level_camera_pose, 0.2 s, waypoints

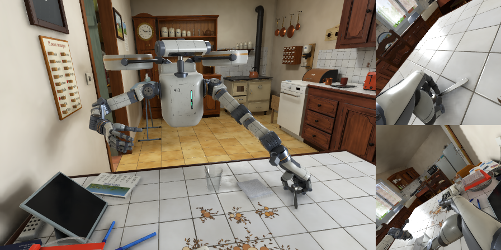R -207 264 691, 98 19 -5, -4 -2 -100, 96, tips 15 -12 123, 21 106 124, 4 106 125, -13 107 122, -28 104 102. L 385 494 624, 1 100 1, -92 1 39, 0, tips 17 -35 106, 19 -55 108, 6 -44 67, -10 -41 60, -22 -40 54. Camera 1260, -1 32 95, 100 4 0
R448566423598519495496498400096t500500500i500500500m500500500r500500500l500500500 L596624406501600501408501539000t500500500i500500500m500500500r500500500l500500500

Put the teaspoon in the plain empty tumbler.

L596620406t500498499i500502499m500499500
